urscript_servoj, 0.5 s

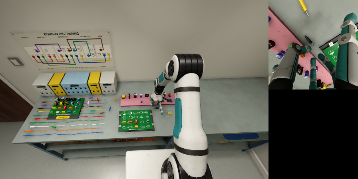R joints 3 47 101 1 32 -93, 590 -23 80, -1 0 -100, 1 100 0, 29, tips 0 -23 147, 110 -36 132, 13 18 147, -13 18 147, -112 -36 130. Torso joints 828. Base. Camera 21 184 921, 66 -3 -75, -4 -100 0
servoj([0.0483, 0.8239, 1.7657, 0.0095, 0.5590, -1.6166])
rq_move(208)
set_thumb([0.000, -0.023, 0.147])
set_index([0.110, -0.036, 0.132])
set_middle([0.013, 0.018, 0.147])
set_ring([-0.013, 0.018, 0.147])
set_little([-0.112, -0.036, 0.130])
set_torso([0.828])
set_base([0.000, 0.000, 0.0000])

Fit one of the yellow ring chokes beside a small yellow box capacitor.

servoj([0.2299, 1.0381, 1.3165, 0.0062, 0.7869, -1.8033])
set_thumb([0.000, -0.023, 0.146])
set_index([0.113, -0.037, 0.129])
set_ring([-0.013, 0.018, 0.146])
set_little([-0.113, -0.037, 0.129])
set_base([0.000, 0.000, -0.0002])
